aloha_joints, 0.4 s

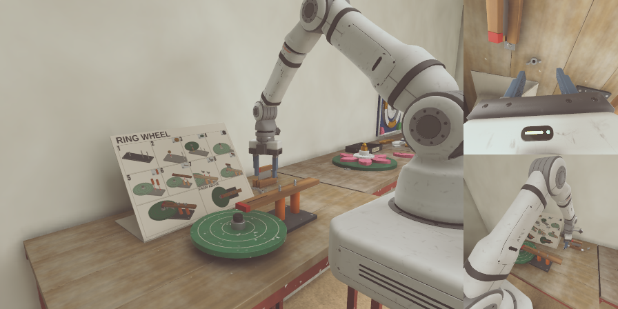R joints 9 45 94 1 41 56, 631 -86 82, -1 1 -100, -91 -41 0, 59. Torso joints 534. Base. Camera -136 612 370, 80 -57 -20, -59 -81 -3
[0.153, 0.784, 1.646, 0.012, 0.722, 0.986, 0.53, 0.534, 0.000, 0.000, 0.000]

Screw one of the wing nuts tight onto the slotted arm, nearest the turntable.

[0.148, 0.838, 1.606, 0.006, 0.697, 0.949, 0.53, 0.534, 0.000, 0.000, 0.000]
